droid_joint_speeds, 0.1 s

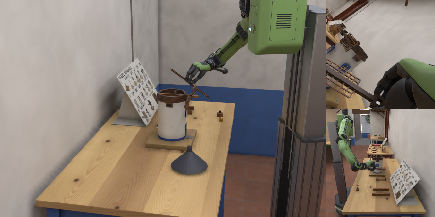R joints -34 60 46 78 32, 265 -550 1013, 64 18 -75, 55 57 61, 19, tips 15 30 124, 24 64 125, 6 64 125, -10 43 55. Torso joints 906. Base. Camera 655 1597 1643, -11 -94 -34, -99 12 0

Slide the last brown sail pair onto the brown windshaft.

[-0.18, -0.26, 0.22, 0.25, -0.94, 0.96, 0.000, 0.000, 0.000, 0.000, 0.000, 0.000, 0.000, 0.000, 0.000, 0.000, 0.000, 0.000, -0.034, 0.000, 0.000, 0.00]
